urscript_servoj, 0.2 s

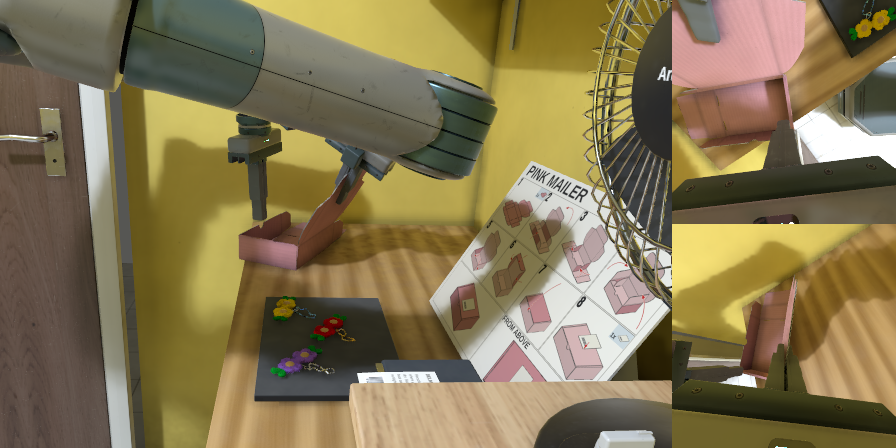R joints 66 48 -68 85 -96 57 35, 763 -256 149, 39 46 -80, 4 -88 -48, 2. L joints 83 -4 -96 58 -95 78 -25, 697 -109 103, 6 -3 -100, -100 -3 -6, 0. Torso joints 755. Base. Camera -209 -675 416, 88 38 -30, 41 -91 5
servoj([1.1543, 0.8297, -1.1882, 1.4870, -1.6682, 0.9865, 0.6095]) # right
rq_move(252) # right
servoj([1.4542, -0.0617, -1.6824, 1.0196, -1.6655, 1.3637, -0.4435]) # left
rq_move(255) # left
set_torso([0.755])
set_base([0.000, 0.000, 0.0000])

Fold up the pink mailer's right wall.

servoj([1.1525, 0.8250, -1.1957, 1.4949, -1.6916, 0.9795, 0.6209]) # right
rq_move(255) # right
servoj([1.5234, -0.0440, -1.7023, 1.3052, -1.8406, 1.2619, -0.1329]) # left
set_base([0.000, 0.000, 0.0001])
